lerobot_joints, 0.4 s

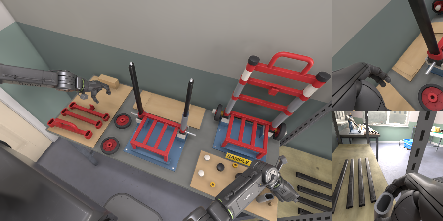R joints 20 15 23 66 -39 -65 117, 505 -579 134, 50 -30 -81, -51 -86 0, 35, tips 12 15 104, 20 63 105, 6 63 105, -9 34 51, -18 33 46. L joints 87 71 -120 109 42 -30 60, 490 305 213, -1 -7 -100, -99 17 -1, 56, tips 13 -7 105, 20 -75 105, 5 -75 105, -9 -34 55, -18 -33 50. Torso joints 824. Base. Camera 154 -222 890, 50 26 -83, 46 -89 0
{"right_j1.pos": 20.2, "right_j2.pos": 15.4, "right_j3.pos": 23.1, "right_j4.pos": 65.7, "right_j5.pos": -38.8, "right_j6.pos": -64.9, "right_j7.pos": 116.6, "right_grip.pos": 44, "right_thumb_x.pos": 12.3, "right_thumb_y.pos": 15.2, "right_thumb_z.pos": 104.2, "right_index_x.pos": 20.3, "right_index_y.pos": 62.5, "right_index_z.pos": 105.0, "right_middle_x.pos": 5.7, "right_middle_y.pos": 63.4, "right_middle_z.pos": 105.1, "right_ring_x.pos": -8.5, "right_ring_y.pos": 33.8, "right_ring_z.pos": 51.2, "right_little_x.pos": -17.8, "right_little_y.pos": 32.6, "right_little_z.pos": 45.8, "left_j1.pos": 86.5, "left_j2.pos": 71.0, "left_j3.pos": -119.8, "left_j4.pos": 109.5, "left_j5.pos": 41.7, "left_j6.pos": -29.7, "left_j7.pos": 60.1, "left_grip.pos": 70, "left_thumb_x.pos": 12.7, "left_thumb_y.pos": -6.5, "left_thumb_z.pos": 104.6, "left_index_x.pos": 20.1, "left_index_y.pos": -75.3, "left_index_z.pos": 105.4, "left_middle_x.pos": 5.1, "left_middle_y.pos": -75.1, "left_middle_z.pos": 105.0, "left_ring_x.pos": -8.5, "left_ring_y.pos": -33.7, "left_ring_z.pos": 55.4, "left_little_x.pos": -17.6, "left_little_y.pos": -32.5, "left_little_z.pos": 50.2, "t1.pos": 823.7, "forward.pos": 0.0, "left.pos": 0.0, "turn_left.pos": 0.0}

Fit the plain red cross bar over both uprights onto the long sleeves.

{"right_j1.pos": 16.8, "right_j2.pos": 13.7, "right_j3.pos": 25.0, "right_j4.pos": 89.4, "right_j5.pos": -30.3, "right_j6.pos": -74.2, "right_j7.pos": 97.6, "right_grip.pos": 24, "right_thumb_x.pos": 13.3, "right_thumb_y.pos": 30.2, "right_thumb_z.pos": 101.2, "right_index_x.pos": 19.3, "right_index_y.pos": 55.5, "right_index_z.pos": 104.0, "right_middle_x.pos": 4.7, "right_middle_y.pos": 55.9, "right_middle_z.pos": 103.1, "right_ring_x.pos": -8.4, "right_ring_y.pos": 34.7, "right_ring_z.pos": 47.9, "right_little_x.pos": -17.6, "right_little_y.pos": 33.2, "right_little_z.pos": 44.1, "left_j1.pos": 70.2, "left_j2.pos": 76.0, "left_j3.pos": -114.0, "left_j4.pos": 101.4, "left_j5.pos": 22.0, "left_j6.pos": -20.4, "left_j7.pos": 79.4, "left_grip.pos": 42, "left_thumb_x.pos": 12.8, "left_thumb_y.pos": -17.1, "left_thumb_z.pos": 104.6, "left_index_x.pos": 20.1, "left_index_y.pos": -63.5, "left_index_z.pos": 105.4, "left_middle_x.pos": 5.1, "left_middle_y.pos": -63.1, "left_middle_z.pos": 105.0, "left_ring_x.pos": -8.6, "left_ring_y.pos": -33.7, "left_ring_z.pos": 55.3, "left_little_x.pos": -17.7, "left_little_y.pos": -32.9, "left_little_z.pos": 49.8, "t1.pos": 824.2, "forward.pos": 0.0, "left.pos": 0.0, "turn_left.pos": 0.0}
